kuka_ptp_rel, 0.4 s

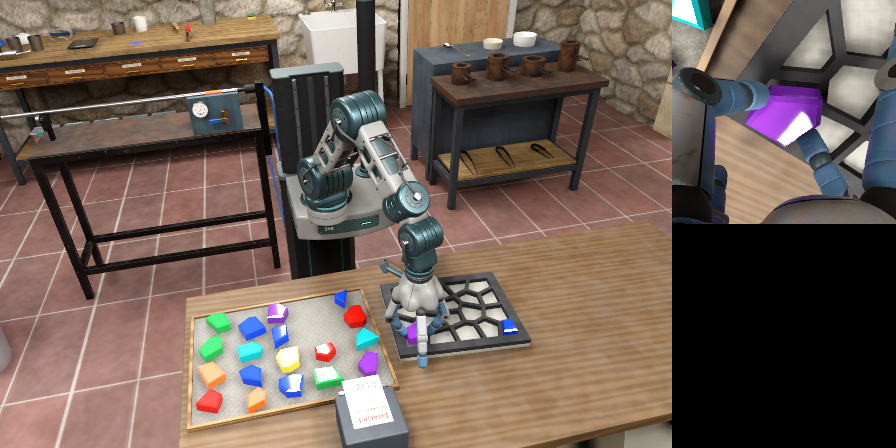R joints 8 -29 30 108 0 42 -58, 581 110 853, 0 0 -100, 19 98 0, 40, tips 0 -29 156, 109 0 150, 0 30 157, -97 0 156. Torso joints 584. Base. Camera 1409 -202 1729, -82 14 -55, 20 98 -5

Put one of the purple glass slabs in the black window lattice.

PTP_REL {A1 0.04, A2 0.02, A3 0.77, A4 0.12, A5 0.00, A6 -0.89, A7 -0.06}
GRIP(25.6)
